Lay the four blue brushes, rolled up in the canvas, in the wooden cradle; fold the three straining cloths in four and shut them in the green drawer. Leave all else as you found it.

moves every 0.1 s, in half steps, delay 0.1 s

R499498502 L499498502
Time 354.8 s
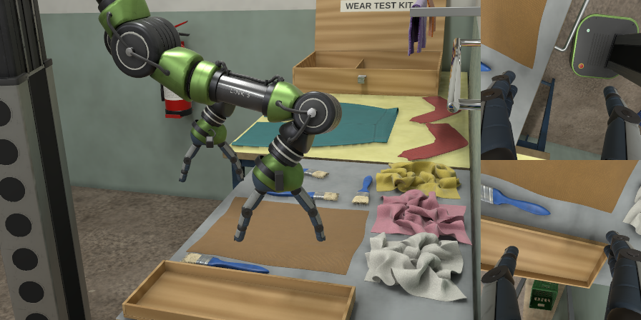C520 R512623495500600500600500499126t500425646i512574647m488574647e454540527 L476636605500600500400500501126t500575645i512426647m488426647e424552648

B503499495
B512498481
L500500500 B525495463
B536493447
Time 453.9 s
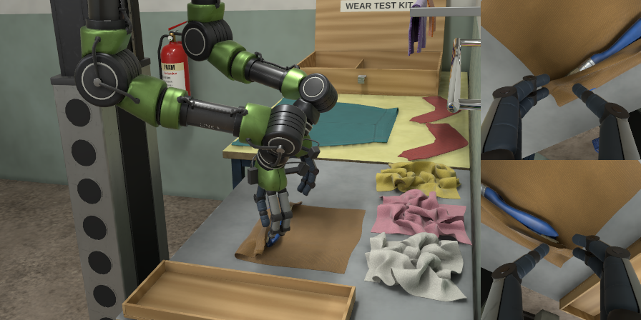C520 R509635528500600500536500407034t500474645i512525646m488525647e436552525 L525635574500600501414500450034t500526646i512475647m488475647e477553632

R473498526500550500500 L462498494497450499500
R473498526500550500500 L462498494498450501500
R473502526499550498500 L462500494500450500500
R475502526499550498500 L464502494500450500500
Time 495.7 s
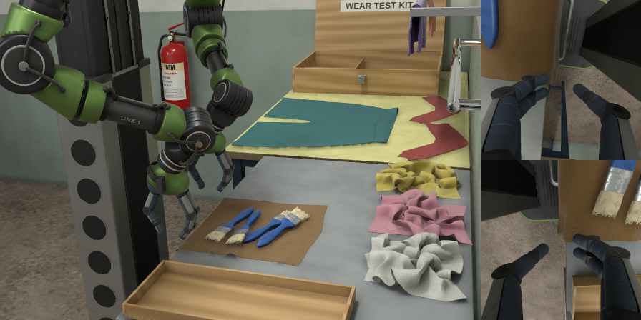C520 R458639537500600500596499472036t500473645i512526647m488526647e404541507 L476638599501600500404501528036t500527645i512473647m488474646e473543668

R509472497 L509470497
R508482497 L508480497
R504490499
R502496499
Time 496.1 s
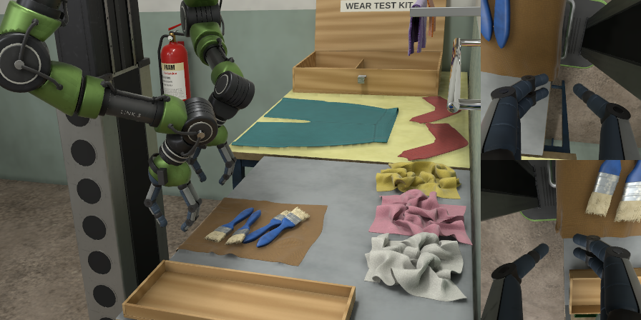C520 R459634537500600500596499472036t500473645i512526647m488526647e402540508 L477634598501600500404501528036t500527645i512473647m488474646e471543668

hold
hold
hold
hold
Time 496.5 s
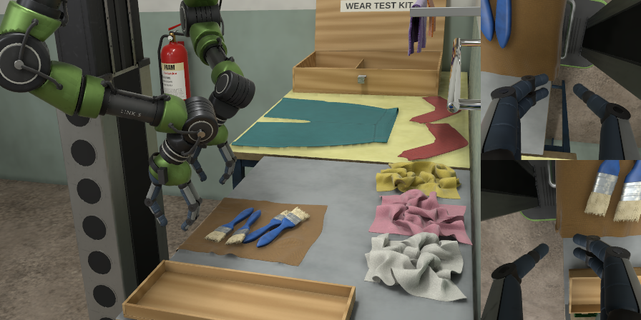C520 R459634537500600500596499472036t500473645i512526647m488526647e402540508 L477633598501600500404501528036t500527645i512473647m488474646e471543668

hold
hold
hold
R519500493t500505500i500494500m500495500 L521500493t500495500i500506500m500504500
R542502487 L543502485
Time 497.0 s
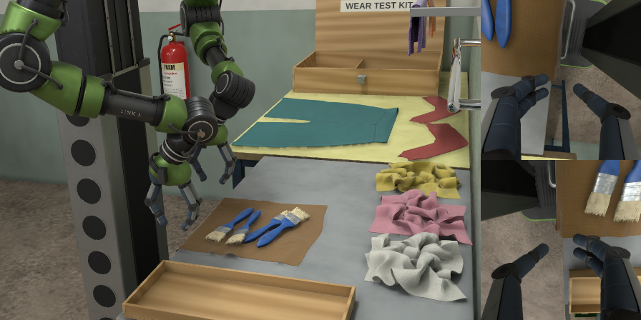C520 R459634537500600500596499472035t500473645i512526647m488526647e402540508 L477633598501600500404501528036t500527645i512474647m488474646e471543668

R573502479499502498500t500502499i500497499m500498499 L576504474498502501500m500504500
R595502473t500508497i500493498m500493498 L597504468499502498500i500502499m500501500
R610502468499504496500t500503499i500497499m500498499 L614504462499504496500t500494498i500505498m500505499
R615502466t500506499i500495499m500495499 L620504460t500499500i500502500m500501500
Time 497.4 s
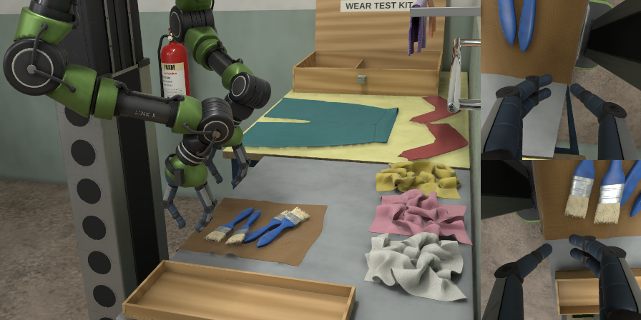C520 R470634534501600500596499471022t500480644i512519646m488520646e407544516 L488634594501600499404501529026t500522645i512480646m488478646e466545660

R617504466499504496500t500507498i500494498m500494498 L622506460499504496500t500496499i500503500m500503500
R617504466t500497502i500503501m500502501 L622506460t500502501i500498501m500499501
R615502466499504496500 L620504460501504496500
R615502466 L620504460
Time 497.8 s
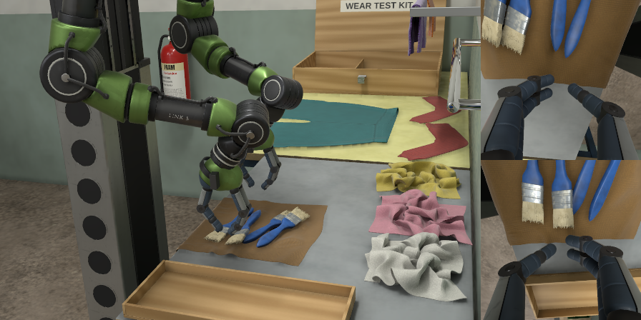C520 R489635528503600499595497469017t500483644i512517645m488517645e421549522 L508635588502600498405502531022t500520645i512481646m488480646e468550645

R615506466499504498500 L618508461
R613512467t500499500 L616514462499502498500
R604520470501502502500 L606522465501502502500
R591526475502500506500 L594526467501502504500
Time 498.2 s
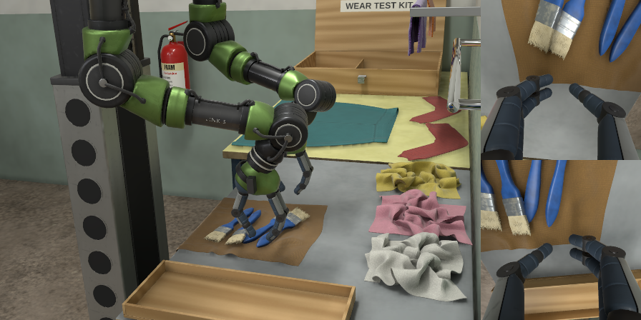C520 R507637523503600499595497468024t500479646i512520646m488520646e438553523 L526637582503600499405503532024t500521645i512480647m488480647e478553632

R571526479 L574526474502500506500
R552522486502500506500 L555522481502500506500
R529512492 L530514489
L513506495
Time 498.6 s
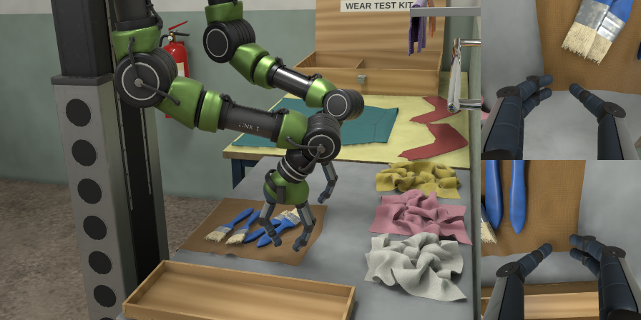C520 R519641520500600501595500468025t500479646i512520646m488520646e454553522 L539641577499600499405500533024t500521645i512480647m488480647e491553622

hold
R498500501
hold
hold
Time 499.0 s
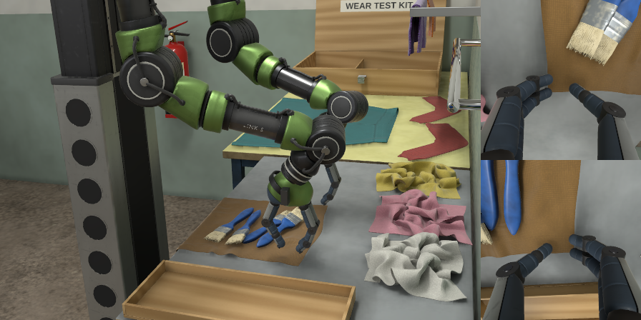C520 R519641520500600501595500468025t500479646i512520646m488520646e457553522 L539641577499600500405499533024t500521645i512480647m488480647e493552620

R502502499 L502502499
R504506499 L504506499502500499500
R506512498497502499500 L508510497501500497500
R506516498 L509514497
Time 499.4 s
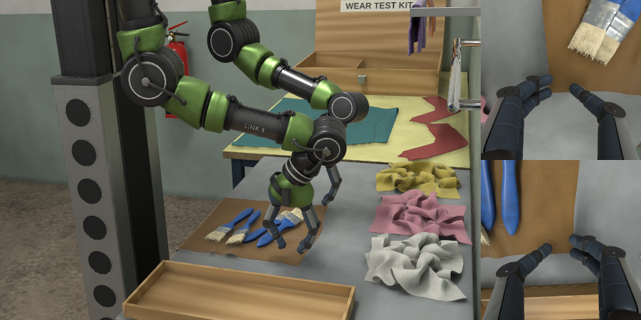C520 R520642519500600501595500468025t500479646i512520646m488520646e457553522 L540642577499600500405499533024t500521645i512480647m488480647e494552619

R506518498 L508516497
R504518499 L504516499
R502514499 L502514499
R500512500 L498510501
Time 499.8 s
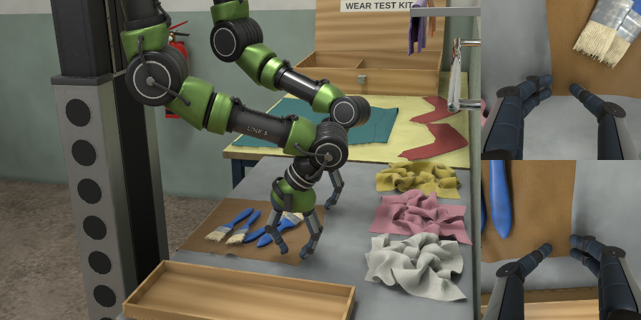C520 R521645519500600500594500467025t500479646i512520646m488520646e459552522 L541645576500600500405500533024t500521645i512480647m488480647e496552618

R498506501 L498506501
hold
hold
hold
hold
